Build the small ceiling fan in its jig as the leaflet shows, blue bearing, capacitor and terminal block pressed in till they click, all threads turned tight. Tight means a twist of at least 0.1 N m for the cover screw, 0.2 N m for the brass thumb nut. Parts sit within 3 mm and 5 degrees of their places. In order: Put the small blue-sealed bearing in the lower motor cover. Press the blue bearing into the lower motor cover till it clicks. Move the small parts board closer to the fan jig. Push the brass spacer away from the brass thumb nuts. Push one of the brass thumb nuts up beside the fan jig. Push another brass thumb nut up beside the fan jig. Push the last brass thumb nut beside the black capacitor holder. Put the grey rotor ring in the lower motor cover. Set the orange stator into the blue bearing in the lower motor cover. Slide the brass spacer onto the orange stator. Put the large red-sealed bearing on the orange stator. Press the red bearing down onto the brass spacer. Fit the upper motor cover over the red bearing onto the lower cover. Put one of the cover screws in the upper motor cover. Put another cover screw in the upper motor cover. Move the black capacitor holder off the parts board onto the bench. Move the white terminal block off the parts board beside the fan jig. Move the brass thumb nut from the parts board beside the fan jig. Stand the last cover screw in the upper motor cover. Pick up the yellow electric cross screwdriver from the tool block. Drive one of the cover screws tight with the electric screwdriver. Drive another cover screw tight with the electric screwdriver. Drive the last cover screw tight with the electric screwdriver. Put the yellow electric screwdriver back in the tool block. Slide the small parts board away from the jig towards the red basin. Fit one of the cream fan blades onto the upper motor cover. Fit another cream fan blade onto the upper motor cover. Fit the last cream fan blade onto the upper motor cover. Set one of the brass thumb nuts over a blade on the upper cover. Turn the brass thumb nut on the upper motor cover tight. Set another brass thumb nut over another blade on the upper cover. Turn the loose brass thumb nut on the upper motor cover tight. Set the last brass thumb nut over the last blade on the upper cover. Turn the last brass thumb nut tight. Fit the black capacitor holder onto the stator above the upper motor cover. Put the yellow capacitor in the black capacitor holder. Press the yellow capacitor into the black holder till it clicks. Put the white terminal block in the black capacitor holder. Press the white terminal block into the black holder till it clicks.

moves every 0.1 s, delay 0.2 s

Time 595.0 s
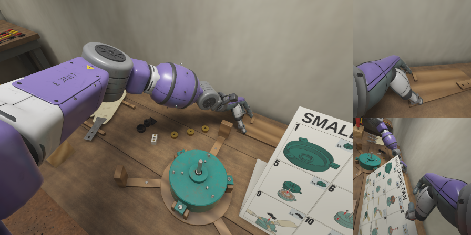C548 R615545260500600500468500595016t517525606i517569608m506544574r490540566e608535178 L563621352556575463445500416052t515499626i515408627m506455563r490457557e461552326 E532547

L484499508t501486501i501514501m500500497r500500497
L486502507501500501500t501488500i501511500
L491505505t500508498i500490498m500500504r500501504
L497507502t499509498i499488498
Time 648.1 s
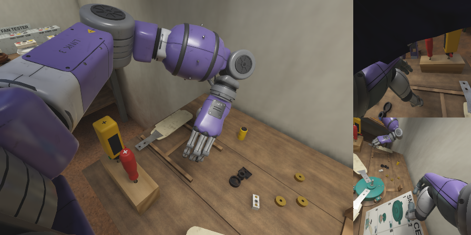C544 R619547230500600500490500600016t517525606i517569608m506544574r490540566e593537153 L508595324470595505529504596082t515502624i521404625m504405625r487404621e464531337 E546543

E468514
E435530
E403545
E384555
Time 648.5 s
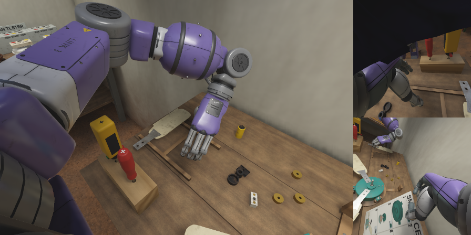C545 R619546235500600500487500599016t517525606i517569608m506544574r490540566e596536156 L504594324470595504526504597082t515502624i521404625m504405625r487404621e461530336 E544543

E382556
E399547
E432532
hold
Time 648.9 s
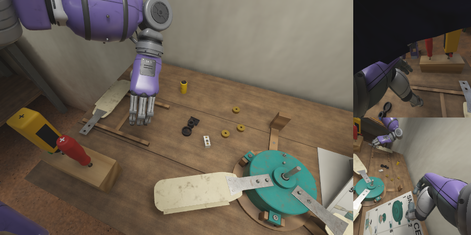C556 R605542288500600500447500585016t517525606i517569608m506544574r490540566e617532207 L464590321471595491483504598082t515502624i521404625m504405625r487404621e419526314 E519555

hold
hold
hold
hold
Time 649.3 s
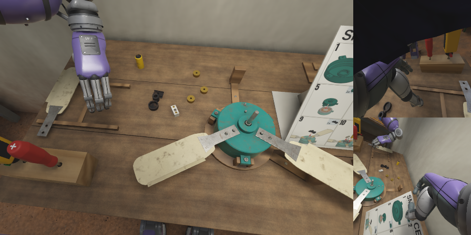C562 R589540313500600500429500570016t517525606i517569608m506544574r490540566e619530237 L443588313474595484461504592082t515502624i521404625m504405625r487404621e402524295 E506561

hold
R510500498 L495502502501497500500t500499500i500501500m500501500r500501500
R522500495 L489505504502492500500
R536500492 L482508506503487499500
R546500490 L475510509504483499500
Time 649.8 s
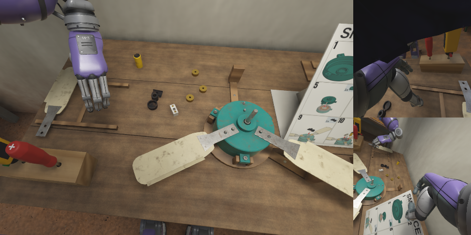C563 R591540313500600500428500570016t517525606i517569608m506544574r490540566e619530237 L442588313474595484458504590081t515501624i521405625m504405625r487405621e401524294 E506561

R554500488 L466514512505477499500
R555500488 L460517515506472499500
R552500489 L456519516507469499500e477504475
R550500489 L453521517508467499500
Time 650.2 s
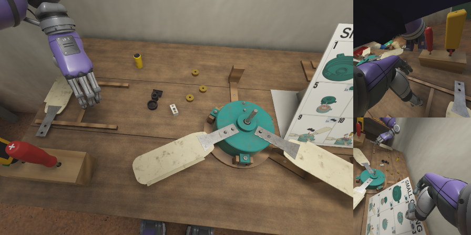C563 R610540308499600500428499570016t517525606i517569608m506544574r490540566e620529232 L431593317480597483434500575080t515501624i521405625m504406625r487405621e393527288 E506561

R538500492 L456519516508469499500
R526500495 L459518514507472499500
R513500498 L465515513506476499500
R504500499 L472512510505481499500
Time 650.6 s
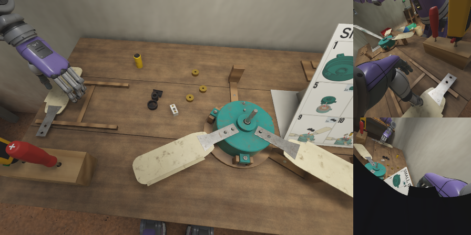C563 R628540304499600500428499570016t517525606i517569608m506544574r490540566e620528233 L412601325489598487408495538080t515501624i521405625m504406625r487405621e384529278 E506561

L480509507504486500500
L487505504503491500500
L495502503
L499501501
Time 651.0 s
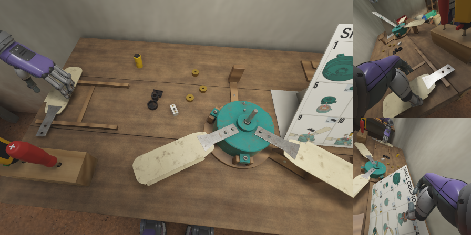C563 R631540303500600500428500570016t517525606i517569608m506544574r490540566e620528235 L402606329493599490401494513080t515501624i521405625m504406625r487405621e381532273 E506561

L500501500500500500500
L500500499
hold
hold
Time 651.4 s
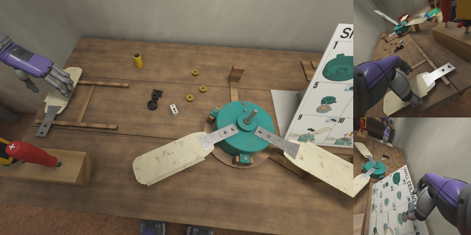C563 R631540303500600500428500570016t517525606i517569608m506544574r490540566e619528234 L401607329494599491401495511080t515501624i521405625m504406625r487405621e380532272 E506561

hold
hold
hold
R501499500
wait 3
R493500495500501500500 L501508500
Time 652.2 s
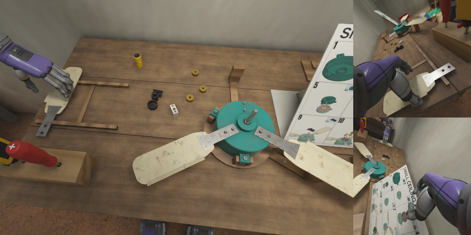C563 R631540303500600500428500570016t517525606i517569608m506544574r490540566e619528235 L401607329494599491401495511080t515501624i521405625m504406625r487405621e380532272 E506561

R485500489500503500500 L501516500500499500500
R478500484500505499500 L500517500
R474499481500506500500 L500514500e503502504
R473499481500506501500 L500511500
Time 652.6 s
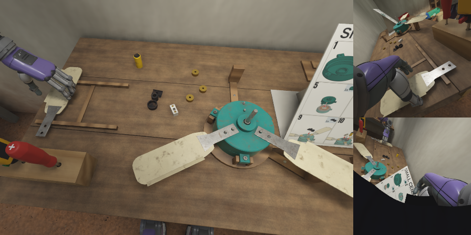C563 R627540301500600500430500572016t517525606i517569608m506544574r490540566e620528230 L401611329494599491401495510080t515501624i521405625m504406625r487405621e381533273 E506561

R472500481500506501500 L500508500t500497500i500502500m500503500r500504500
R472500480500505501500 L500505500t500492500i500508500m500508500r500510500
R473500480500505501500e495488467 Lt500488500i500512500m500512500r500513500
R478500484500505501500 Lt500488500i500512500m500511500r500506500
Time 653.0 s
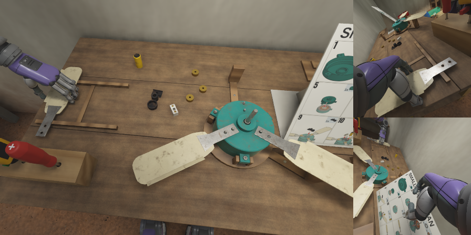C563 R615539293501600500437501577016t517525606i517569608m506544574r490540566e620522213 L401615329494599491401495510077t515499624i521407625m504408625r487407621e382535274 E506561

R483500488500504500500 Lt500497500i500499500m500499500r500501500
R490500493500502500500 Lt500490500i500500501r500501500
Lt500484500i500504500m500499499
Li500507500m500503499
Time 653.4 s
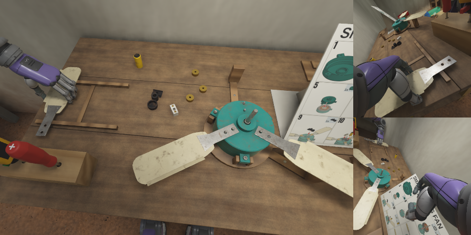C563 R607539287501600500441501581016t517525606i517569608m506544574r490540566e618518202 L401615329494599491401495510068t516496624i521412626m504414626r487413621e382535274 E506561

Lt499486499i500510499m500506499r501503500
L500499500i500510500
L500495500r501504500
L500490500t500486499i500511500m500505500
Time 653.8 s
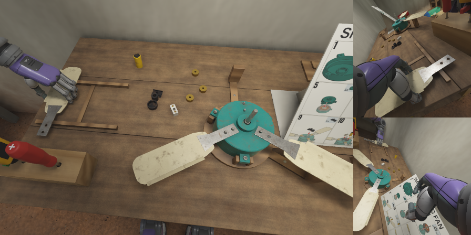C563 R606539287501600500442500581016t517525606i517569608m506544574r490540566e618518201 L401615329494599491401495510065t516493624i521412625m504413625r487413621e382535274 E506561

L500486500t500487499i500511499m500504500r500504500
L500485499m500504500
L500489500t501487499r500504500
Lt501486499
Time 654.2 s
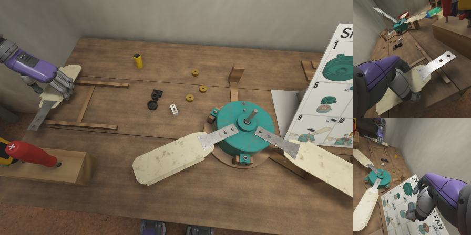C563 R606539287501600500442500581016t517525606i517569608m506544574r490540566e618518201 L401611329494599491401494510056t515489624i521416625m504420625r488415621e381534273 E506561

hold
hold
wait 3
L502492500
L507485500
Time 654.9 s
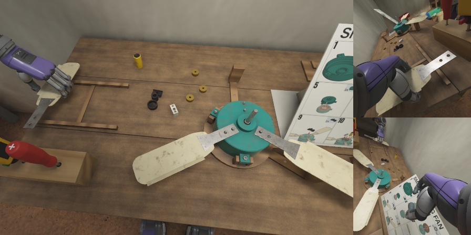C563 R606539287501600500441500581016t517525606i517569608m506544574r490540566e618518201 L401609329494599491401495510055t515489624i521417625m504421625r488416621e381533273 E506561

L520484501501500500500
L534488502
L543492503501500500500e503493506
L548494504501500500500
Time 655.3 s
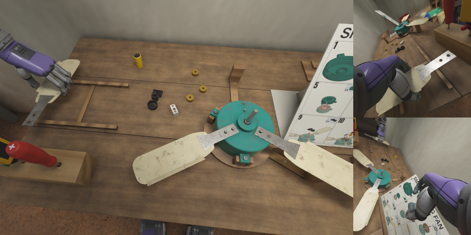C563 R606539287501600500441500581016t517525606i517569608m506544574r490540566e618518201 L405605329494599491401494510055t515489624i521417625m504421625r488416621e380531271 E506561

L549495503502500500500t502486499r500504500
L550496503
L549495503
L550495503501500500500e513496518
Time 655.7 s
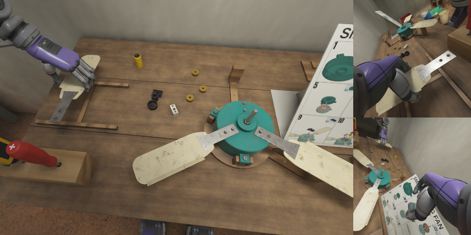C563 R606540287501600500441500581016t517525606i517569608m506544574r490540566e618518201 L424602330493600493401494510055t515489624i521417625m504421625r488416621e382529274 E506561

L549495503502500500500e514493518
L549495503
L549495503501500499500
L550495504501500499500
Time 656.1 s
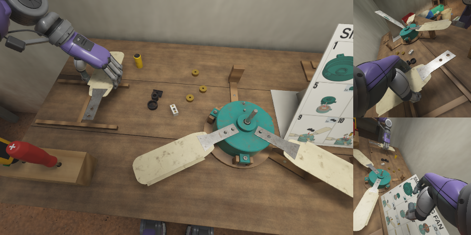C563 R606540287501600500442500581016t517525606i517569608m506544574r490540566e618518201 L445600331492600495401493510055t516489624i521417625m504421625r488417622e387528282 E506561

L548496503502500500500e523495522
L550496503e528493524
L548495503502500500500e527494521
L549494503e530495521
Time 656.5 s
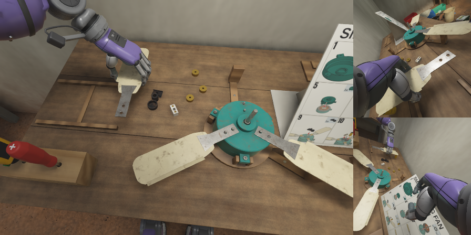C563 R606539287501600500442500581016t517525606i517569608m506544574r490540566e618518201 L466598332493600496401493510055t516489624i521417625m504421625r488417622e396527291 E506561

R500501500 L548496503e532496520
L549494504502500500500e536495520
L550495504e537497518
L549495503502500499500e538497516
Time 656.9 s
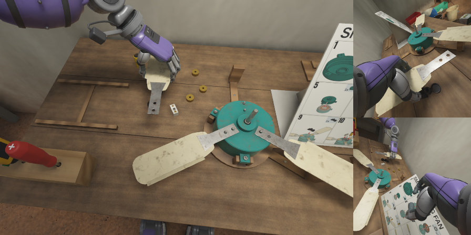C563 R606539287501600500442500581016t517525606i517569608m506544574r490540566e618518201 L486596333492600498401493510055t516489624i521417625m504421625r488417622e409524299 E506561

L549495503502500499500t499486499i499509500e539498514
L550495503e542497512
L548496503502500500500e543498510
L549495503e543498507
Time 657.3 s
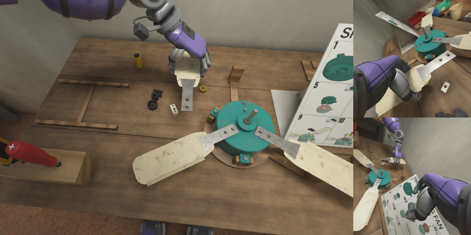C563 R606539287501600500442500581016t517525606i517569608m506544574r490540566e618518201 L507594335493600500401493510055t516489624i521417625m504421625r488417622e425523306 E506561

L549495503e545502505
L549494503502501500500e545503502
L545496503e545504500
L540499502e539504497
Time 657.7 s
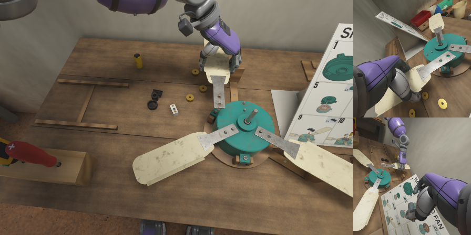C563 R606539287501600500442500581016t517525606i517569608m506544574r490540566e618518201 L527593336492600501401492510055t515488624i520416625m504421625r488417622e444523309 E506561

L526504502
L511510501
L503508501
L500504500501500499500
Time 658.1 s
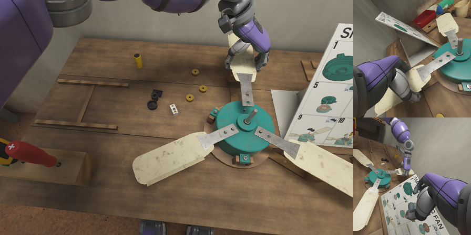C563 R606539287501600500442500581016t517525606i517569608m506544574r490540566e618518201 L543592336492600503401492511055t515488624i520416625m504421625r488417622e460525308 E506561

hold
hold
hold
hold
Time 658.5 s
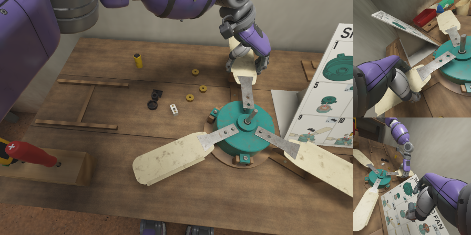C563 R606539287501600500441500581016t517525606i517569608m506544574r490540566e618518201 L544595336493600503401492511055t515488624i520416625m504421625r488417622e461526308 E506561

hold
L500505500499500501500
L501511501498500501500
L501513500
L500510500499500500500
L500509500
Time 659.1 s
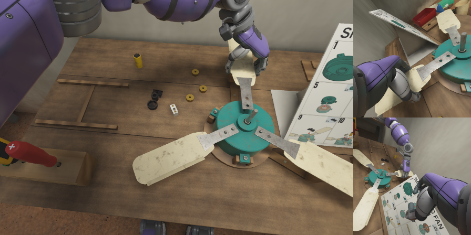C563 R606539287501600500442500581016t517525606i517569608m506544574r490540566e618518201 L544597337492600502401492511055t515488624i520416625m504421625r488417622e462528308 E506561

L500507500
L500507500
L500507500
hold
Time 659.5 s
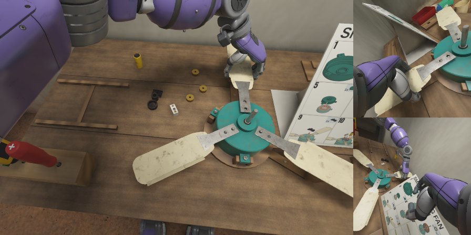C563 R606539287501600500442500581016t517525606i517569608m506544574r490540566e618518201 L544601337492600501401492511055t515488624i520416625m504421625r488417622e463531307 E506561

hold
hold
Lt501486499i501510500r499503499
hold
hold
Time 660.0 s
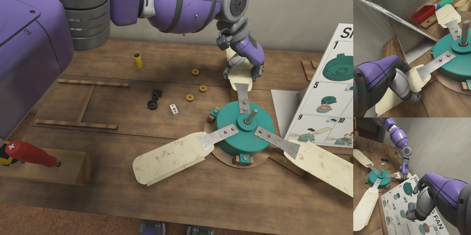C563 R606539287501600500442500581016t517525606i517569608m506544574r490540566e618518201 L544603337492600501401492511055t515488624i521416625m504421625r487417621e463533307 E506561

L500500500
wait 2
Lt501493500i500505500r500502500
Lt499500500i500501500r500501500
Lt500501500i500499500m500499500r500499500
Lt500501500i500498500m500498500r500498500
Lt500501500i500498500m500497500r500497500
Lt500502500i500497500m500496500r500497500
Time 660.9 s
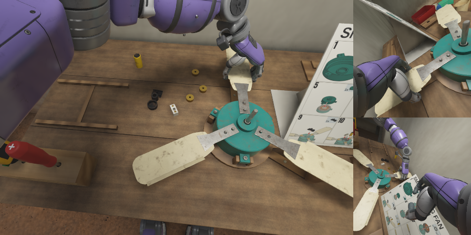C563 R606539287501600500441500581016t517525606i517569608m506544574r490540566e618518201 L544603337492600501401492511057t515490624i521415625m504422625r487417621e463533307 E506561

Lt500509500i500492500m500489500r500492500
Lt500515500i500488501m500484501r501488500
Lt500511500i500492500
Lt500505500m500493500
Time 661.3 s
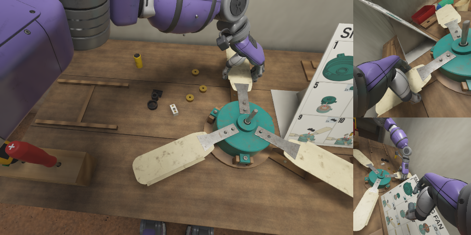C563 R606539287501600500441500581016t517525606i517569608m506544574r490540566e618518201 L544603337492600501401492511066t515494624i521411625m504416625r487412621e463533307 E506561

hold
Lt500499500r500500501
L500497500
L500492500
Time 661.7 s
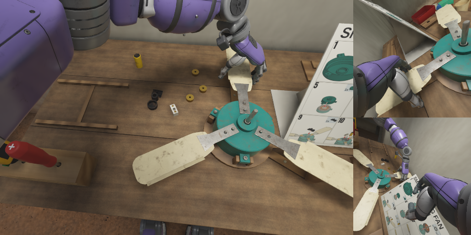C563 R606539287501600500442500581016t517525606i517569608m506544574r490540566e618518201 L544603337492600501401492511087t515504624i522403625m504403625r488402621e463533307 E506561

L500485500
L500479500
L500479500e499486501
L500484500e499487500
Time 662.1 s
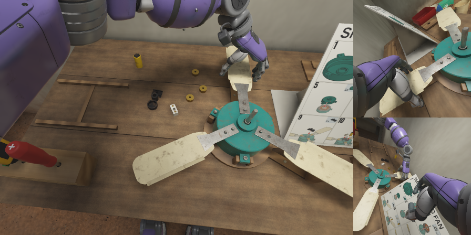C563 R606539287501600500441500581016t517525606i517569608m506544574r490540566e618518201 L544598337492600501401492511086t515504624i522403625m504403625r488402622e462531308 E506561

L500490500
hold
hold
hold
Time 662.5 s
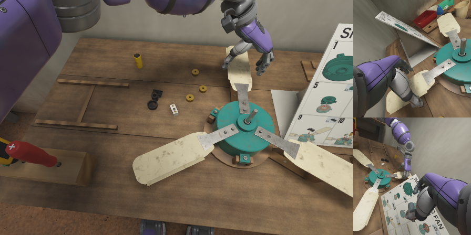C563 R606539287501600500441500581016t517525606i517569608m506544574r490540566e618518201 L544592337492600501401492511086t515504624i522403625m504403625r488402622e462526308 E506561

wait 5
Lt500502500i500497500m500499500r500507500
Lt500505500i501494500m501496500r500531493
Lt500507499i502493499m502493500r501552471
Lt500506499i502495499m502492500r502547450
Lr502525457
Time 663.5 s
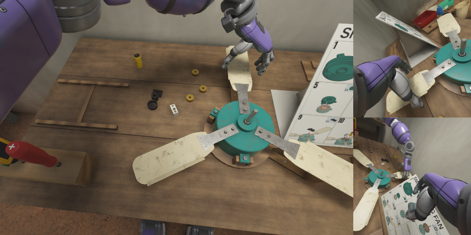C563 R606539287501600500442500581016t517525606i517569608m506544574r490540566e618518201 L544592337492600501401492511091t515506624i522399625m504401625r488414621e462526308 E506561

Lr501506476
Lr501501493
Lr500499495
L499500500500499500500t500492501i500508501m500504500
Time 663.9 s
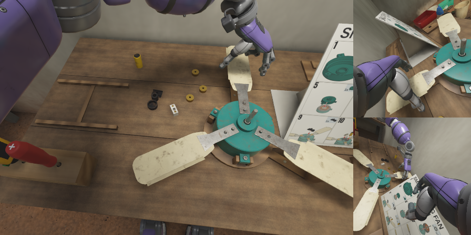C563 R606539287501600500442500581016t517525606i517569608m506544574r490540566e618518201 L544592337492600501401492511096t515512623i524394624m506394625r490461571e462526308 E506561

L498500500500496500500t500486501i500514501m500510500
L495499501500492500500t500485501i500515501m500512500
L491499501500487499500t499488500i500512500m500512500
L488498501501481499500t500488500i500512500m500512500
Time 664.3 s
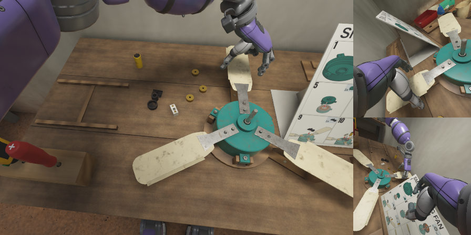C563 R606539287501600500441500581016t517525606i517569608m506544574r490540566e618518201 L544592337492600501401492509089t516504624i524402625m506398625r490460566e461525308 E506561

L485498501501475499500t500486500i500512500m500512500
L482498502501472499500t500487500i500512500m500512500e484470497
L480498502501469498500t500490500i500506500m500512500e485472496
L480498502501467498500t500498500i500505500m500511500e485482497
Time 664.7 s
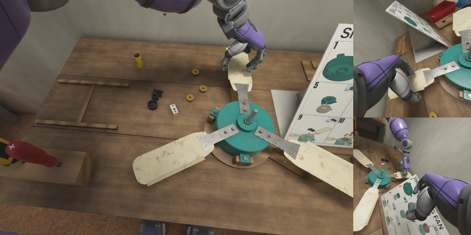C563 R606539287501600500441500581016t517525606i517569608m506544574r490540566e618518201 L539592337493600500402493483057t515488624i524419625m506414625r490460566e455517308 E506561

L480498501501466498500t500498500i500504500m500505500e483494499
L480498502501465498500t500500499i500501500m501500500e481505501
L480496503501465498500t500494499i500503499m500501499r500500499e485506501
L480497503501466498500t500499500i500501500m500502500r500501500e493501500
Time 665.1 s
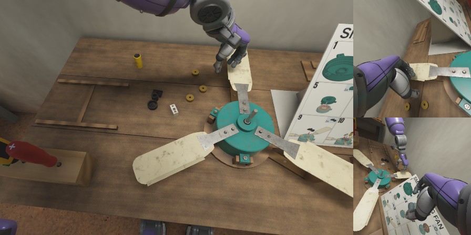C563 R606540287501600500441500581016t517525606i517569608m506544574r490540566e618518201 L531591338495600499419495441039t515480625i524427625m506427625r490460566e448510307 E506561

L479498502502465499500t500497500i500502500r500500499e498496499
L481502501502466499500t500493499i500504500m500505499r500500498e504502501
L487514500501469499500t500501500i500499500m501500500r500500501e507520504
L494527499500474500500i500498500m500499500r500500501
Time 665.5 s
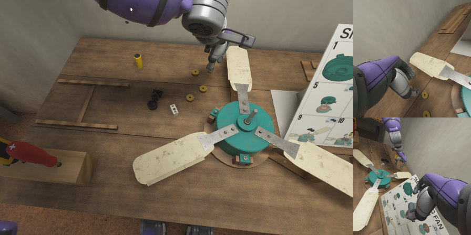C563 R606540287501600500442500581016t517525606i517569608m506544574r490540566e618518201 L522590339499600499457499410034t515477624i524429625m506428625r490460566e444511307 E506561

L499538498500478500500
L502537498500482500500
L502531498500487500500
L502520498500491500500
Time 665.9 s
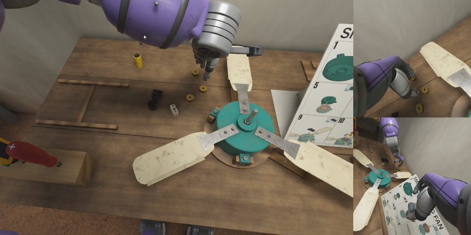C563 R606540287501600500442500581016t517525606i517569608m506544574r490540566e618518201 L519599339500600500495500400034t515477624i524428625m506428625r490460566e448520309 E506561

L501510499
hold
hold
hold
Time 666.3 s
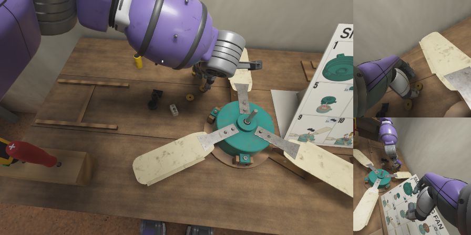C563 R606540287501600500442500581016t517525606i517569608m506544574r490540566e618518201 L520609338500600499509499400035t515478624i524428625m506428625r490460566e454528309 E506561

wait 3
L500506500500499500500
L500513500501499500500e500517500
L500517500e500520499
L500515500
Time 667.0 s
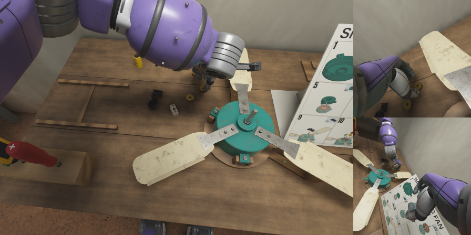C563 R606540287501600500442500581016t517525606i517569608m506544574r490540566e618518201 L520610338500600500510500400035t515478624i524428625m506428625r490460566e454528309 E506561

L500511500
L500510499
hold
hold
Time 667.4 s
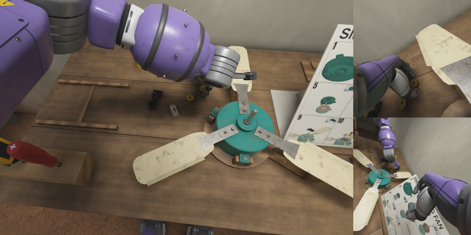C563 R606540287501600500441500581016t517525606i517569608m506544574r490540566e618518201 L520617338500600500510500400035t515478624i524428625m506428625r490460566e454535309 E506561

Lt500498500i500502500m500502500
Lt500492500i500508500m500508500
Lt500489500i500511500m500511500
Lt500496500i500501500m500501500
Lt501491498i499503499m500503499r500500497
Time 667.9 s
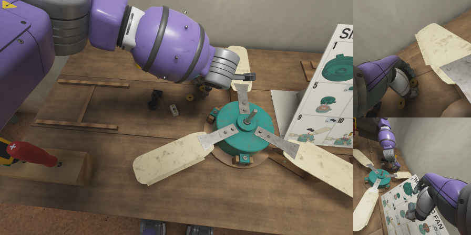C563 R606540287501600500442500581016t517525606i517569608m506544574r490540566e618518201 L520617338500600500510500400026t515474624i524433625m506433625r490460566e454536308 E506561

Lt502485495i499505498m500505497
Li499507498m500508497r500500497
Lt501487496i499508498m500508497r500500497
hold
